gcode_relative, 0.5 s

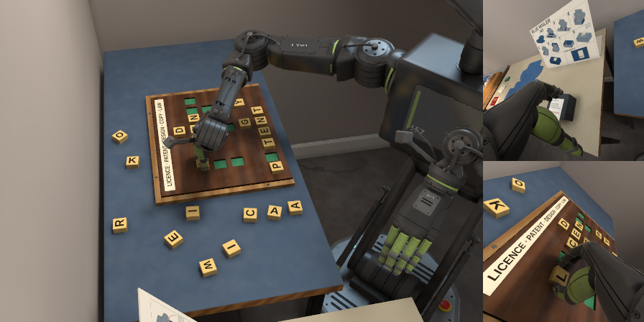R 380 -502 36, 0 0 -100, -59 -81 0, 29, tips 15 26 124, 23 70 125, 6 69 125, -10 43 56, -22 42 51. L 402 79 221, 1 0 -100, -100 0 -1, 96, tips 15 12 123, 21 -106 124, 4 -106 125, -13 -107 122, -28 -104 102. Base. Camera 1033 221 1016, -53 -47 -71, -67 75 0

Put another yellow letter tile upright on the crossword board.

T1 G91 G1 X0.2 Y-1.0 Z-0.3 A0.0 B0.0 C0.0 S31.9
T1 M100 (thumb) -1.3 -17.1 4.0
T1 M100 (index) 0.9 10.8 2.1
T1 M100 (middle) -0.4 9.8 3.0
